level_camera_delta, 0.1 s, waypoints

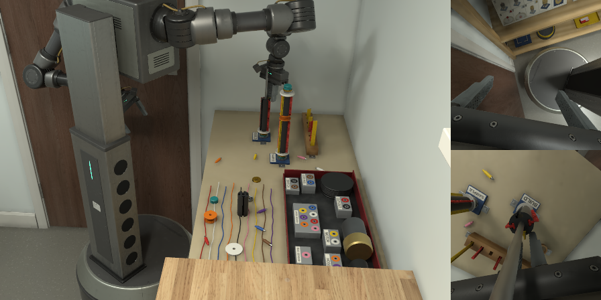R 193 868 1782, -6 100 -6, -66 0 75, 14. L -364 1006 1824, 46 89 0, -49 25 -84, 110. Base. Camera 1814, 1 53 85, 100 -1 0

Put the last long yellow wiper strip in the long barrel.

R500470500500501501506 L500500500 B500500500
